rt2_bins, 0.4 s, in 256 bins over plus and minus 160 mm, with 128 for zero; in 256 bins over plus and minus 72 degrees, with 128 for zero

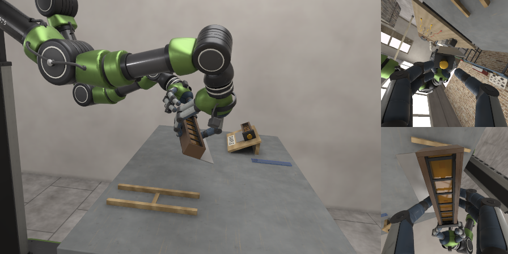R 699 -249 207, -45 38 -80, -88 -33 34, 37, tips 0 -26 145, 12 29 146, -12 29 146. L 663 -118 238, 25 -93 -25, 86 33 -38, 38, tips 0 28 146, 12 -27 147, -12 -27 146. Base. Camera 753 -922 408, -8 96 -27, 99 10 7

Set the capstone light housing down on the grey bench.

0 126 181 87 125 111 148 209 128 128 128 128 128 128 128 128 128 143 168 128 127 128 136 176 128 128 128 128 128 128 128 128 128 128 128 128
